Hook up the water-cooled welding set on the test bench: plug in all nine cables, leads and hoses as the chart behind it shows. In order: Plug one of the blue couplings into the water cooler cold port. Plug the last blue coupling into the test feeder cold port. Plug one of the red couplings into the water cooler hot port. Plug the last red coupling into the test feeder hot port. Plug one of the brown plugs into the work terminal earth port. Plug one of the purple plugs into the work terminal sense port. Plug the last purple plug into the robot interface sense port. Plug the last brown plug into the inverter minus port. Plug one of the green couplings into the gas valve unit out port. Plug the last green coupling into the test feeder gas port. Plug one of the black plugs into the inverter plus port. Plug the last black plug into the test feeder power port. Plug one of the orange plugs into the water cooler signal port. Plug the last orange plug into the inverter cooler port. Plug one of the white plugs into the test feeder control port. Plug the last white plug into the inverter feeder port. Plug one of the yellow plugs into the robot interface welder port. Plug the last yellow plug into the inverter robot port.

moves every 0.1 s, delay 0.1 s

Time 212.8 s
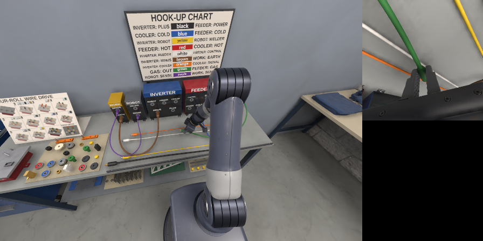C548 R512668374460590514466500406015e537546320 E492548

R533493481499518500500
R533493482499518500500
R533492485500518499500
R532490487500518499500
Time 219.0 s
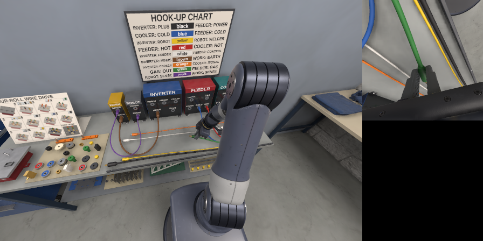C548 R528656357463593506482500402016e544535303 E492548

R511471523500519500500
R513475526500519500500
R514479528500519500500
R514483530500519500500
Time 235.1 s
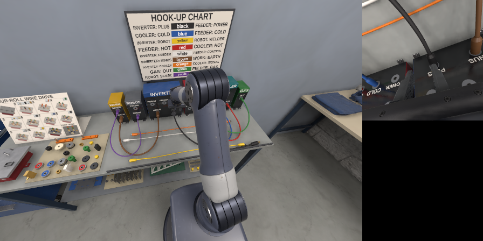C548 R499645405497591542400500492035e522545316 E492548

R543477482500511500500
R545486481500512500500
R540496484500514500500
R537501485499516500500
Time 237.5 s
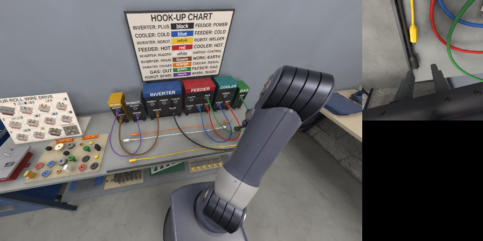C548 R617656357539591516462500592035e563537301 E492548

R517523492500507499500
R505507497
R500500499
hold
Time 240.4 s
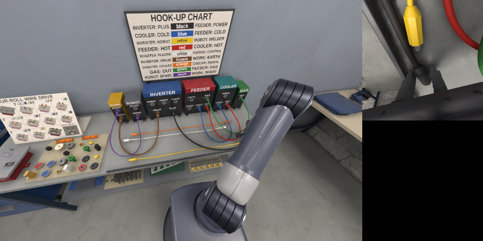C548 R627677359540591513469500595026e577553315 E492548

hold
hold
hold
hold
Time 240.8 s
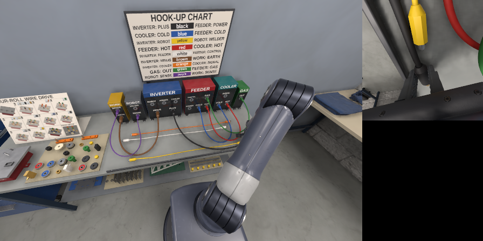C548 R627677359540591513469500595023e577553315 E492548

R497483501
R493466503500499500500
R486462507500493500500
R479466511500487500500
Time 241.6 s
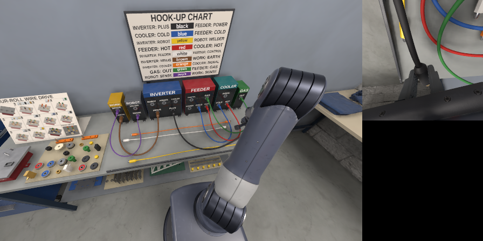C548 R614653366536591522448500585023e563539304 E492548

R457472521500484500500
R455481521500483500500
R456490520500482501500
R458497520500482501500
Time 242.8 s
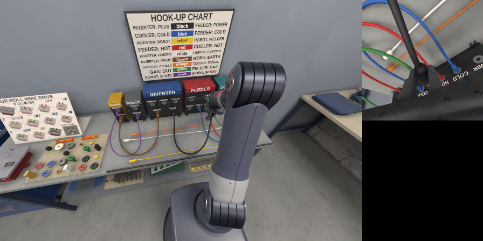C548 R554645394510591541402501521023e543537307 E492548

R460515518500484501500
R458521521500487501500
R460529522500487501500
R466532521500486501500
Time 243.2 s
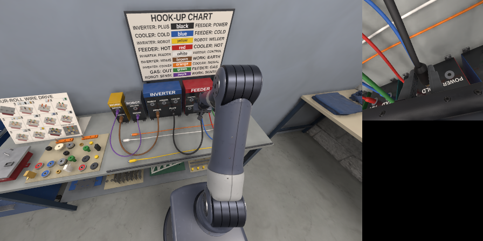C548 R536652402499591542400500497023e538542316 E492548

R477524520501489500500
R487513518501495500500
R495504511
hold
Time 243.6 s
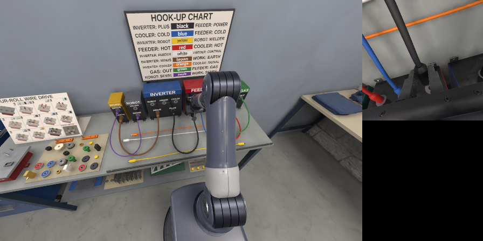C548 R525663411493591542402500482023e534552326 E492548

hold
hold
R500499499
hold
R500499501
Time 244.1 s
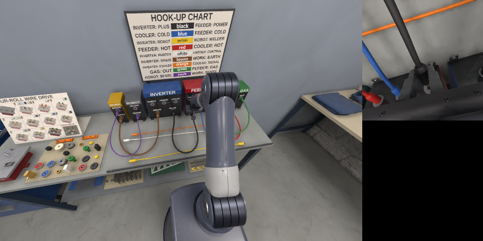C548 R524663412493591542402500482023e534552327 E492548

R500499505
R499499508
R499499509
R498499510
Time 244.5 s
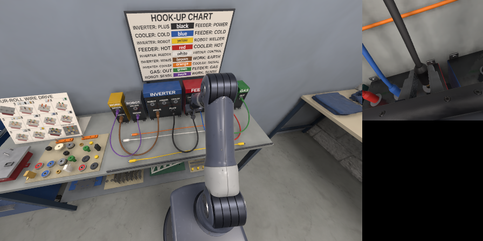C548 R524663415493591542402500482023e534553328 E492548

R498499512
R498499513
R498498513
R498499513
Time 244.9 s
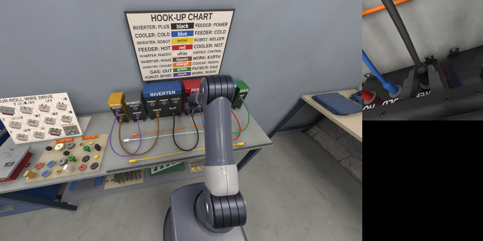C548 R523663420493591541402500482023e533556331 E492548

R498499513
R498499514
hold
R498499510502500501500
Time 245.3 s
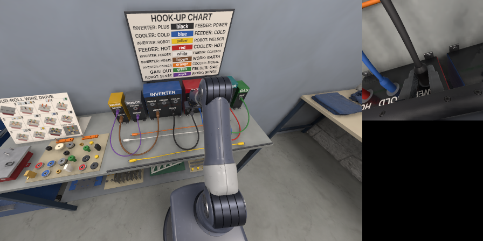C548 R522663423493591540402500482023e533559334 E492548

hold
hold
R499499504
R500499499
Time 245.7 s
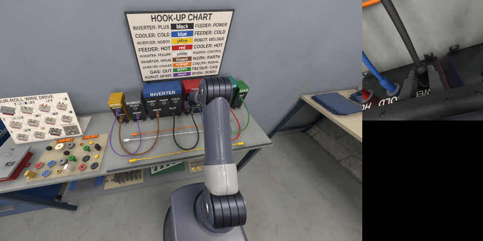C548 R522663423493591540402500482023e533559334 E492548

R500499498
R500499498
R500499498
hold
R500499498500500500510
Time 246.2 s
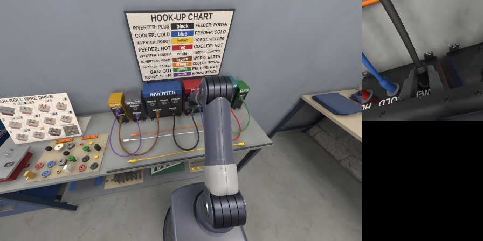C548 R523664422492591541402500482023e533558332 E492548

R500499498500500500509
hold
hold
R501496497
R505480488
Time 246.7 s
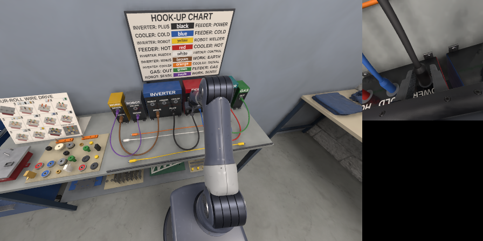C548 R523664422492591541402500482032e533558332 E492548

R510464479500501500500
R513464480500507500503
R514474488500513500500
R515480494500516500500
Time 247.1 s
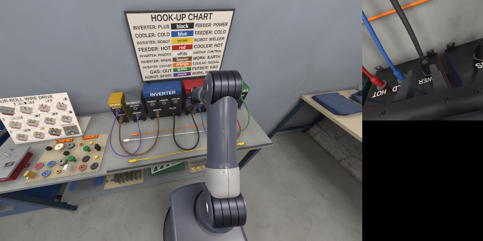C548 R526652415494591542401500486034e535549324 E492548

R518481495500518500500
R520480495500519500500
R521480495500519500500
R523482494500518500500
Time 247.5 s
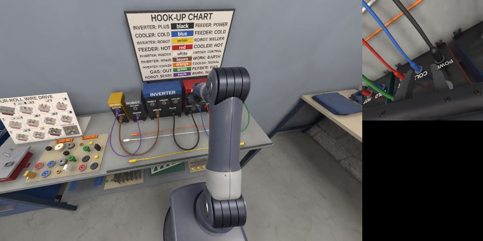C548 R533644413505591542401500512035e536544318 E492548

R525484494500518500497
R526487494499519500500
R525490493499519499500
R526493493500518499500
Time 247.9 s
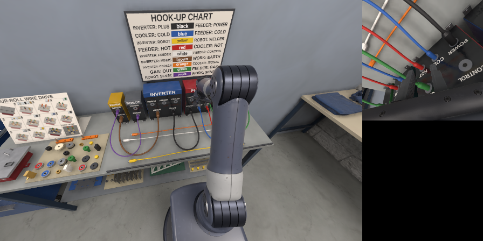C548 R544637411516591539408499540032e537542315 E492548

R528495493500518500500
R528498493500518500500
R528500493500519500500
R527501493500519500500
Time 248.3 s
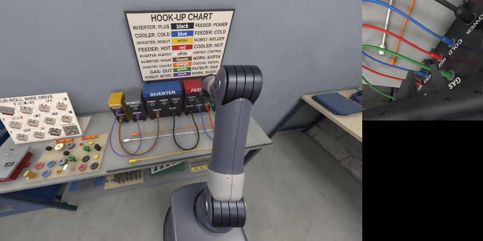C548 R556635408526591533423500563032e540542315 E492548

R526502493500518499500
R526504492500518499500
R526507492500519500497
R525511492500519500500
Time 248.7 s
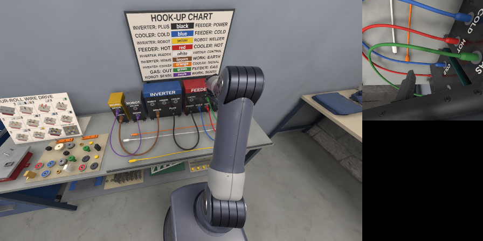C548 R567636405535591524444500583032e543543317 E492548

R525516493500518500500
R523519493500518500500
R519518493500517500500
R511511495500511499500
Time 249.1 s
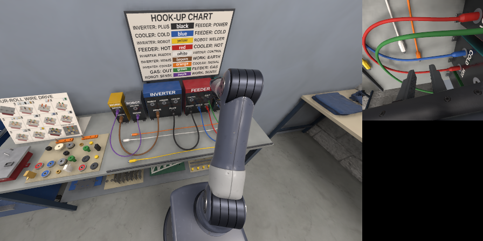C548 R578643403540591513469500595029e546548322 E492548

hold
R500499499500500500500
hold
hold
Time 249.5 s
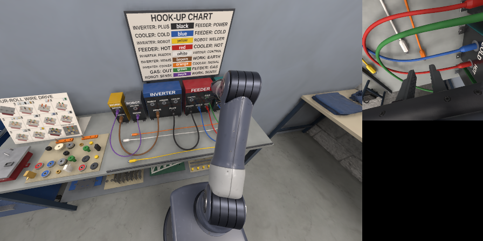C548 R581646402541591509478500598029e547550324 E492548

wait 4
R500500498
hold
hold
hold
R507514501
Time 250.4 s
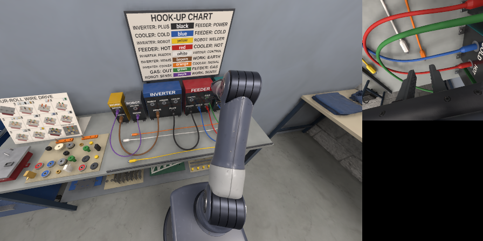C548 R581646401541591509478500598029e547550324 E492548

R513528502
R516534502
R515533502
R513532502
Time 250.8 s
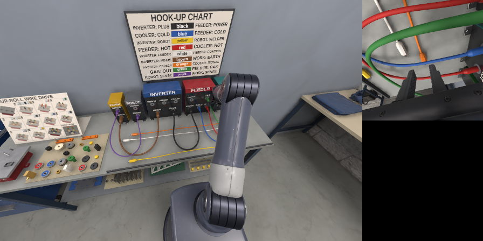C548 R585656402541591509478500598029e550555329 E492548

R510530501
R506527500
R502524499
R500519499
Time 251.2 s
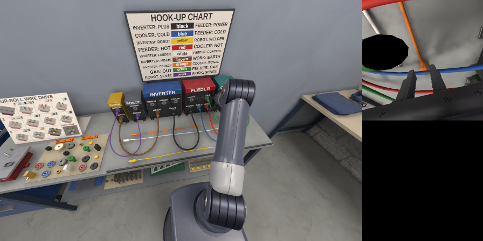C548 R589669404541591509478500598029e553562334 E492548

R501515497
R507512497
R512510497
R516511497
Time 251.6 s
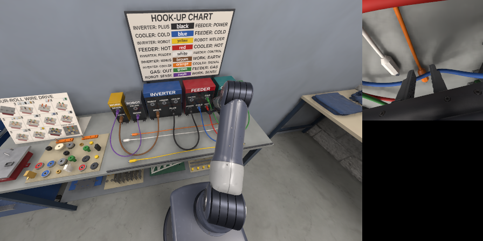C548 R590674405542590512477498597030e554565337 E492548

R516511497497501501490
R512510495497501501490
R508510493496502501471
R506511492496502500500
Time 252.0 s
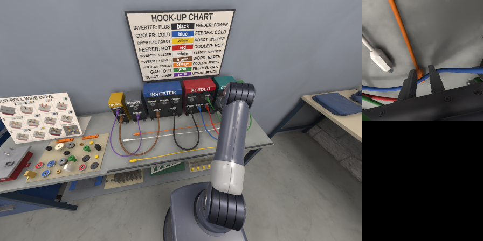C548 R594674407541590513476496597023e557566337 E492548

R506511491
hold
hold
hold
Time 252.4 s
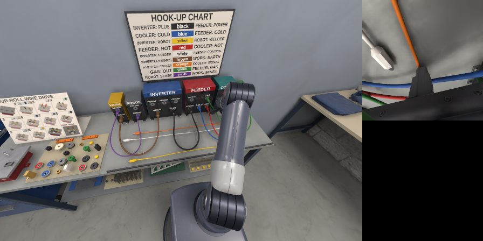C548 R595674406542590512477498597000e557566337 E492548

hold
R502509496
R497500495
R492488494498501502510
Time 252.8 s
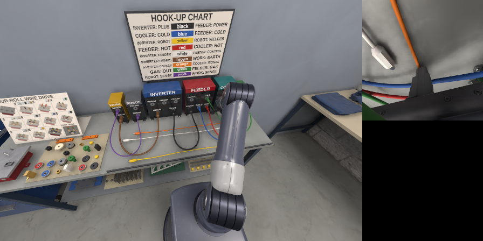C548 R595674406543590511477499597000e556566337 E492548

R488475496499501502508
R486467497500500501515
R483461496
R481457495500500500520
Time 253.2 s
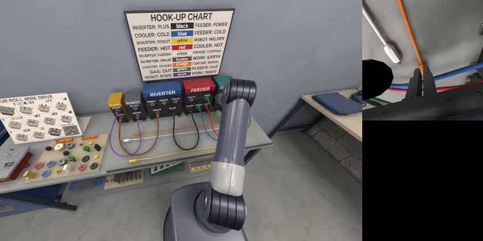C548 R590666404541591510478500598009e553560333 E492548

R481456495
R481460495
R488475496
hold
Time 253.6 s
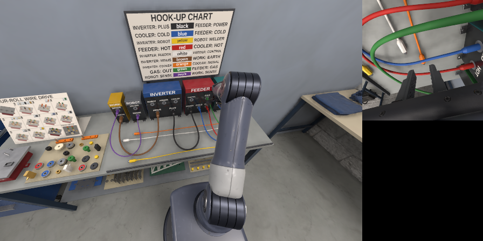C548 R582647402541591510478499598029e548550325 E492548

hold
R501500500
hold
hold
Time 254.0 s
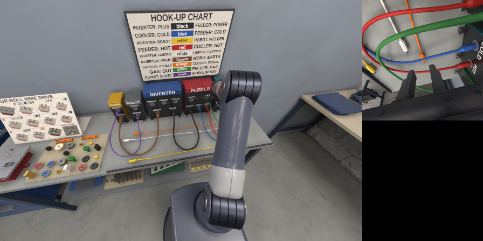C548 R581646402541591510478500598029e547550324 E492548

hold
hold
hold
hold
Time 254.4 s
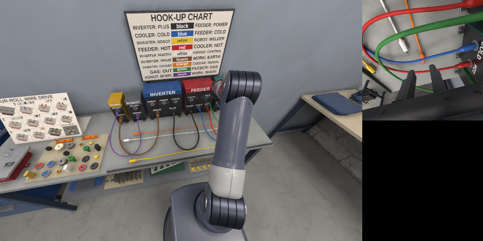C548 R581646402541591510478500598029e547550324 E492548

R507514500500501500500
R514528501500502500500
R516534501500503500500
R515533501
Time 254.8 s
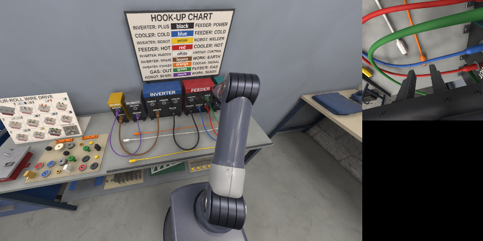C548 R585654402541591509480500598029e549553327 E492548

R513531501500502500500
R511529500
R507528500
R502525499
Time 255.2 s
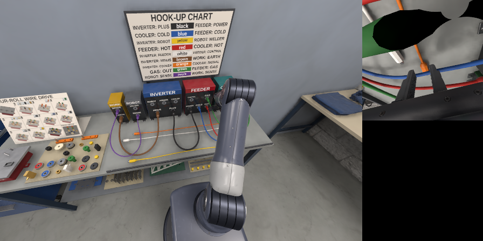C548 R590667403542591507482500598029e553561333 E492548

R500519498
R502513498
R510510498
R518509499
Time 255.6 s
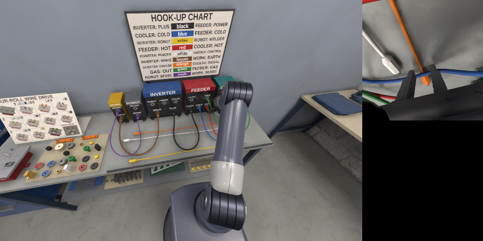C548 R591674404542590509482499598030e554565337 E492548

R523510499
R523510497498501501470
R517510495497502501500
R511510492
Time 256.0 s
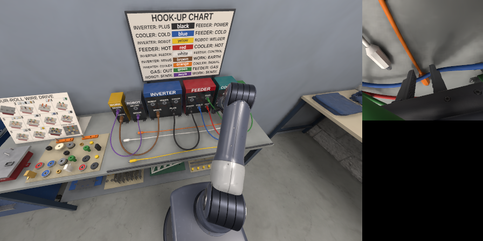C548 R598674407541590512480496598025e558567337 E492548

hold
hold
hold
hold
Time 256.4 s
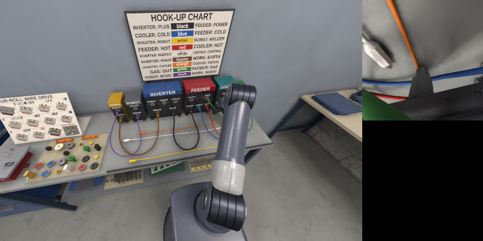C548 R599676405541591509481498598000e559568338 E492548

hold
hold
hold
hold
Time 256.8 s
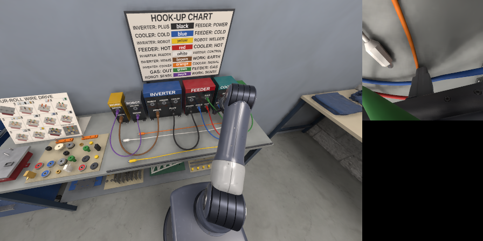C548 R599676405542591508482499598000e559568338 E492548

R502502498
R498492497
R494481497499501500512
R495473497500503500500
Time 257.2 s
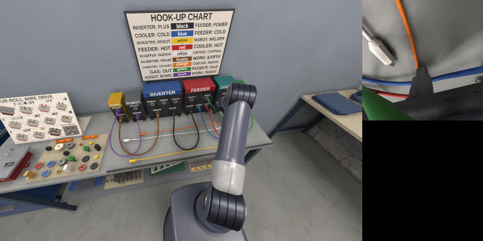C548 R598674404542591508482500598000e558567337 E492548

R500470497500505500529
R507470497500507501500
R510472498500507501500
R507482499500505500500
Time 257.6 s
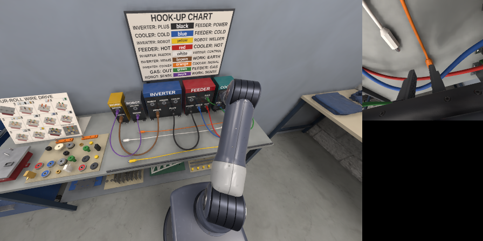C548 R599662403542591505489500599029e557562333 E492548

hold
R502496499
hold
hold
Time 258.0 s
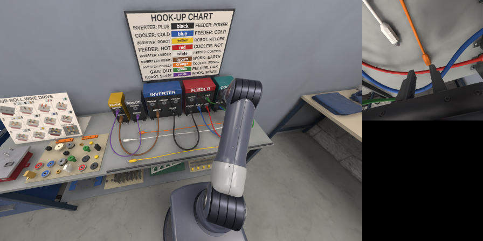C548 R600660402543590504491500600029e557560332 E492548

hold
hold
hold
hold
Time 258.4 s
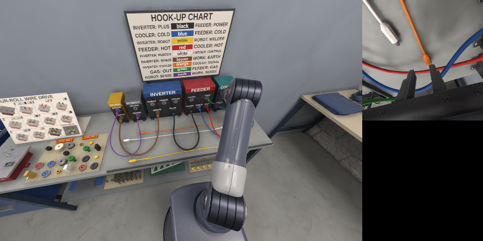C548 R600660402543590503491501600029e557560332 E492548

R491496497501500502500
R480495496501499502500
R474493497500498501500
R473491498500497501500
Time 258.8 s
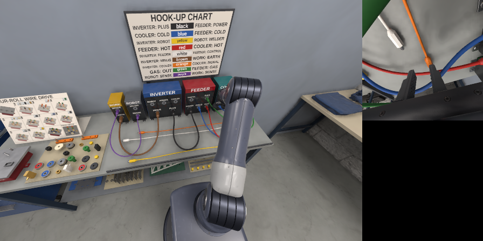C548 R594659401542590505489500599029e555559331 E492548

R477486499500496501500
R482482500500497500500
R490488500500498500500
hold
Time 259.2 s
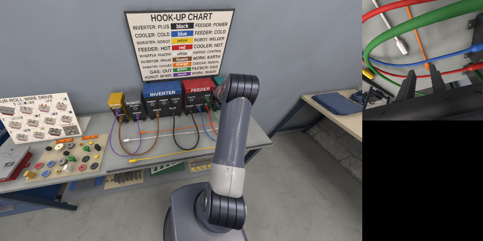C548 R585653402542590507484500599029e550554328 E492548

hold
hold
hold
R500499499
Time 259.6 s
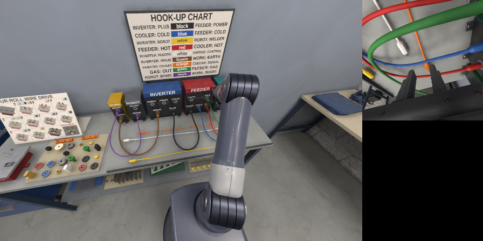C548 R585653401542591507483500599029e550554328 E492548

hold
R502500500
R513505502
R526512504
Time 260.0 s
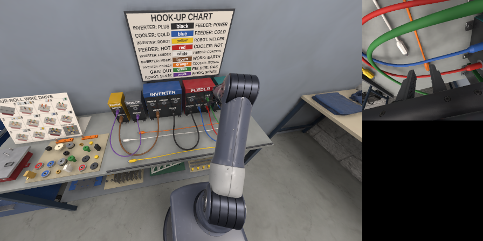C548 R586653402542591507483500599029e550554328 E492548

R532515505
R532515505
R532515505
R531516505
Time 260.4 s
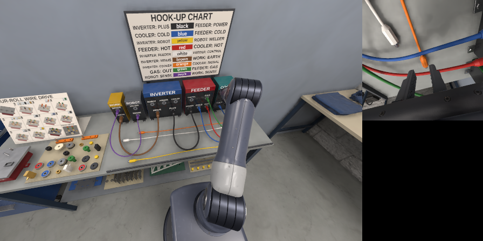C548 R599660404541591507484500599029e556560332 E492548

R522519503
R512522501
R504523500
R501524499
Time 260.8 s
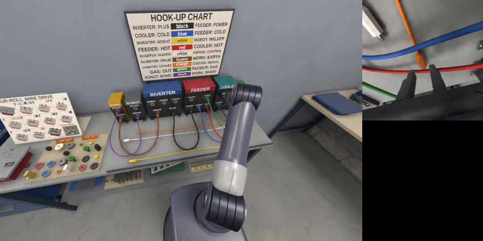C548 R607669406542591507483500599029e562567336 E492548

R500521498
R500517496499500501470
R500513494
R501511493497501501500
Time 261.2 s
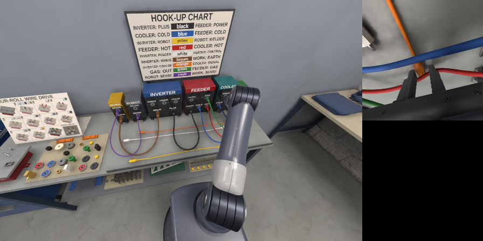C548 R608674408542590510482497598022e563571338 E492548

hold
hold
hold
hold
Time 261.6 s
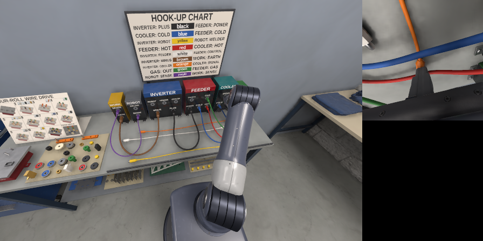C548 R607672409543590511482496598000e563570338 E492548

hold
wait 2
R501500500500500500500
hold
hold
